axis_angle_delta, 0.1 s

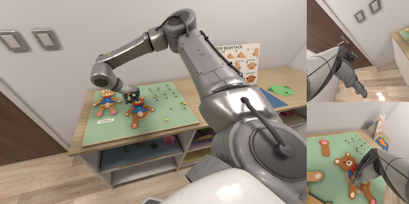R 579 -221 70, 1 0 -100, -9 -100 0, 0, tips 18 40 122, 19 62 124, 7 48 71, -11 45 63. L 564 370 334, 0 0 -100, -100 0 0, 104, tips 9 10 133, 25 -112 135, 6 -113 135, -11 -113 131. Base. Head -35 42. Camera 123 -47 499, 61 -43 -67, -57 -82 0

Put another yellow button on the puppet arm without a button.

right position: -1.0 0.3 -1.1; rotation: 0.15 0.30 -0.94 1.6; gripper: 0.0; thumb: 0.0 0.3 -0.2; index: 0.1 -0.3 -0.1; middle: 0.0 0.0 0.0; ring: 0.0 0.0 0.0
left position: 0.0 0.0 0.0; rotation: 1.00 0.00 -0.05 0.1
base: 0.0 0.0 0.0
